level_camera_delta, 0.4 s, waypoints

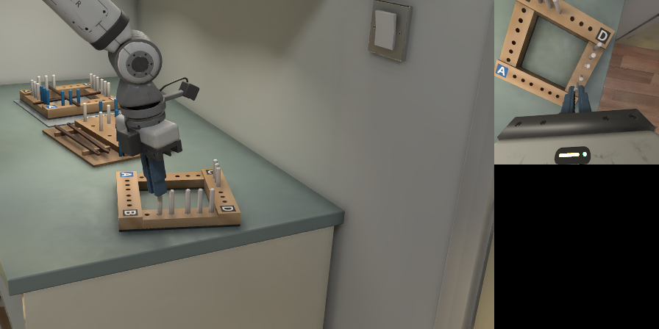R -128 428 990, 13 98 12, 69 -1 -73, 6. Base. Camera 1303, 2 36 93, 100 -5 0

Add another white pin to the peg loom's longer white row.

R500507500500500500494 B500500500
